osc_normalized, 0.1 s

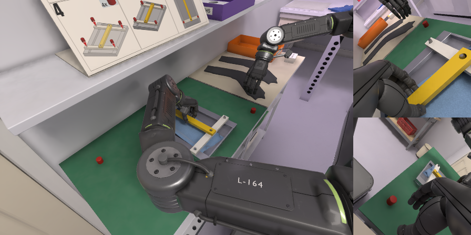R 399 -237 83, 0 0 -100, -10 99 0, 36, tips 12 15 105, 17 64 105, 4 63 105, -11 64 103, -24 65 92. L 533 34 47, -4 0 -100, 10 100 0, 20, tips 13 -19 105, 18 -52 106, 4 -52 106, -11 -50 102, -23 -47 92. Base. Camera 234 429 522, 50 -53 -69, -76 -65 -6

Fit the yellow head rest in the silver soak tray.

[-0.044, 0.070, -0.069, 0.000, 0.000, 0.000, 0.09, 0.000, 0.000, 0.000, 0.000, 0.000, 0.000, 0.000, 0.000, 0.000, 0.000, 0.000, 0.000, 0.000, 0.000, 0.000, 0.000, 0.000, 0.000, 0.000, 0.000, 0.000, 0.53, 0.000, 0.031, 0.006, 0.000, -0.019, 0.006, 0.000, 0.000, 0.000, 0.000, -0.013, 0.000, 0.000, 0.000, 0.000, 0.000, 0.000, 0.000]
